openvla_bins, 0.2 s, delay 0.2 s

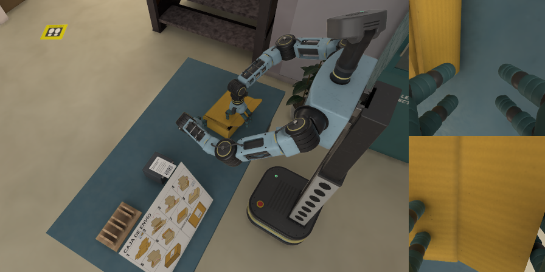R 181 -90 1497, 14 59 79, 83 36 -42, 98, tips 18 -58 131, 19 57 131, -19 56 132, -19 -58 131. L -24 -35 1510, 29 14 95, -46 89 1, 40, tips 18 28 131, 19 -28 131, -19 -28 131, -19 28 131. Base. Camera 2121, -4 -54 -84

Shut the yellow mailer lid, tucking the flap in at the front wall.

137 132 125 128 128 128 221 128 128 128 128 128 128 128 128 128 128 128 128 128 128 128 128 128 128 92 128 128 128 128 128 128 128 128 128 128 128 128 139 129 128
